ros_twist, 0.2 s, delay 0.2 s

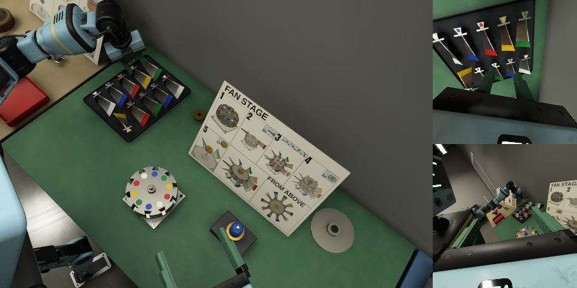R 418 -197 1266, 6 100 -7, 95 -8 -31, 110. L 545 434 995, 20 -8 -98, 97 -11 21, 40. Base. Camera 369 -263 1828, 29 35 -89, 86 -50 9

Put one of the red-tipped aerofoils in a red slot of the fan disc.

right_twist: {linear: {x: 0.000, y: 0.000, z: 0.000}, angular: {x: 0.00, y: 0.00, z: 0.00}}
right_gripper: {position: 0.110}
left_twist: {linear: {x: -0.105, y: -0.135, z: -0.113}, angular: {x: 0.09, y: 0.29, z: 0.70}}
left_gripper: {position: 0.040}
cmd_vel: {linear: {x: 0.000, y: 0.000}, angular: {z: 0.00}}
